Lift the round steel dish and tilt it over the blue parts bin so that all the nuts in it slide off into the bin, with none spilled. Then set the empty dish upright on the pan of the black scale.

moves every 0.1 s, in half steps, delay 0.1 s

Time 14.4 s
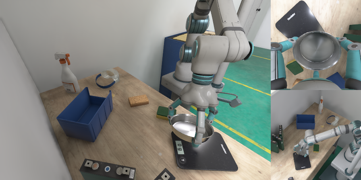C536 R557608332499598480407491464127t500428679i561538679m434540679e584501443

R580550482527490494500t499506500i479495498
R561552488521490495500t499505500
R539552493518492496500t499505500
R520544496510496498500t499505500
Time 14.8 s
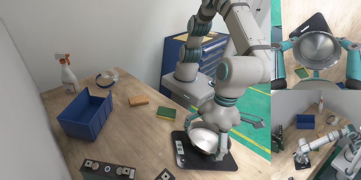C536 R571620330502600498410501457127t500428679i561538679m435540679e587507428

R508538498504498499500t499505500m526490498
R500526500t499505500
R498518500500500498500t499506500
R498508500t499506500
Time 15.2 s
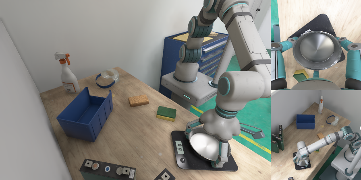C536 R572626330503600500410502456127t500428679i561538679m435540679e587509425

Rt499505500
Rt499505501
Rt499505501
Rt499505500i481494498m525490498
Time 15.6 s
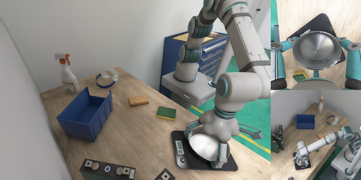C536 R571627330503600500410503456127t500428679i561538679m435540679e587510425

R502502500t499503500i490498500m512496500
Rt500500499i500500501m499500500
R500502502t500497500i502501500m498501500
Rt500495500i503502500m496502500
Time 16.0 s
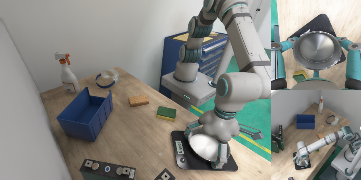C536 R572627330503600500410503456131t500427679i563539680m433541679e587510425

Rt500488500i512506499m490505500
Rt500485500i517508499m487506500
Rt500487500i513506499m492503500
Ri506502500
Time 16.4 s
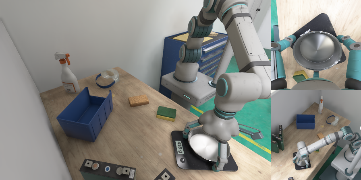C536 R572627330503600500410503456160t500412679i578546679m422546679e587510425

Ri501500500m500499500
hold
hold
hold
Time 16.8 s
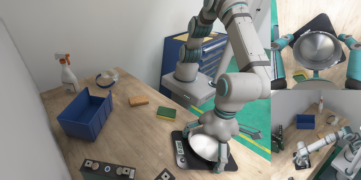C536 R572627330503600500410503456162t500409679i579546679m422546679e587509425

R500490500
R500476500
R500460500
R500444502498500500500
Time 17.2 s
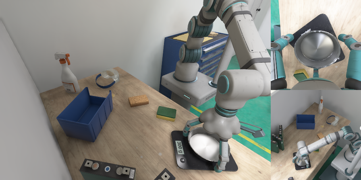C536 R572622330503600500410503456162t500409679i579546679m421546679e587508427

R502436508490500502500
R502438516478500503500
R504442526470500505500
R504444536466500505500
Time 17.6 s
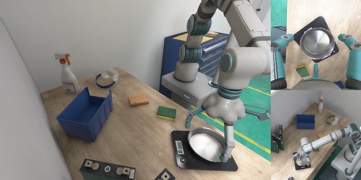C536 R572609333501599485410494457162t500409679i579546679m421546679e587501442

R506448544466500505500
R507452550466500504500
R507462548470500503500
R506470544474500504500
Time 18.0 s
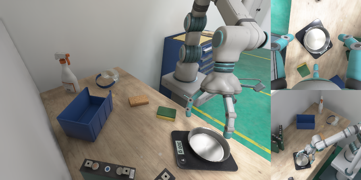C536 R573598342498592460410481460162t500409679i579546679m421546679e587497470

R505478534480500504500
R505486521488500503500
R503494512494500501500
hold
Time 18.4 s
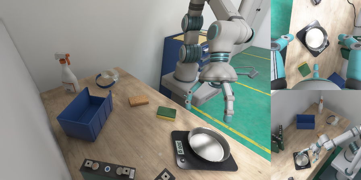C536 R574595347496587451411475463162t500409679i579546679m421546679e586498483

hold
hold
hold
hold
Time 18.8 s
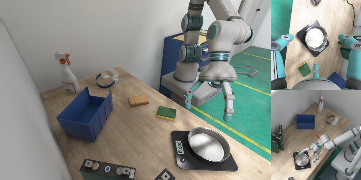C536 R574595347496587451411474463162t500409679i579546679m421546679e586498483

hold
hold
hold
hold
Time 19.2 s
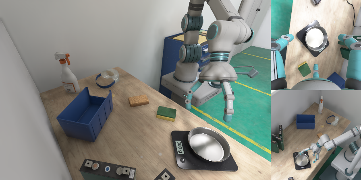C536 R574595347496587451411474463162t500409679i579546679m421546679e586498483

done
